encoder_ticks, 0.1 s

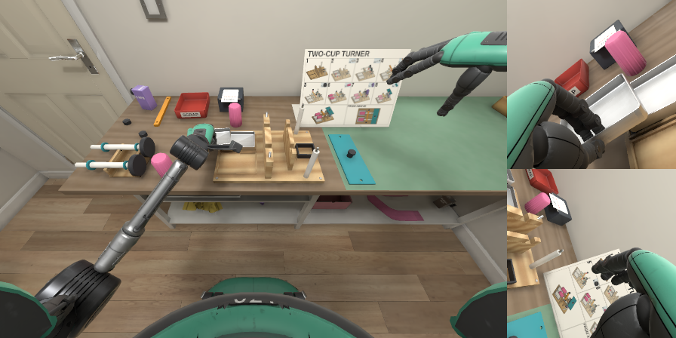R joints 20 59 22 119 81 -81 -27, 470 -348 313, 41 -6 -91, 68 69 26, 96, tips 15 -12 123, 21 106 124, 4 106 125, -13 107 122, -28 104 102. L joints 20 23 -29 116 -10 -71 42, 552 144 84, 37 5 -93, -92 -10 -38, 0, tips 15 -40 124, 23 -54 125, 6 -54 125, -10 -43 56, -22 -42 51. Torso joints 267. Base. Head 0 46. Camera 123 0 494, 62 0 -78, 0 -100 0
2275,2722,2301,3407,2966,1131,1741,96,15,-12,123,21,106,124,4,106,125,-13,107,122,-28,104,102,2278,2305,1723,3370,1929,1238,2528,0,15,-40,124,23,-54,125,6,-54,125,-10,-43,56,-22,-42,51,267,0,0,2048,2048,2569

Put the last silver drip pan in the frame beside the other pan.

2275,2722,2302,3408,2966,1131,1741,96,15,-12,123,21,106,124,4,106,125,-13,107,122,-28,104,102,2239,2283,1671,3424,1876,1216,2538,0,16,-50,120,22,-49,123,6,-49,123,-10,-43,56,-21,-41,51,267,0,0,2048,2048,2569
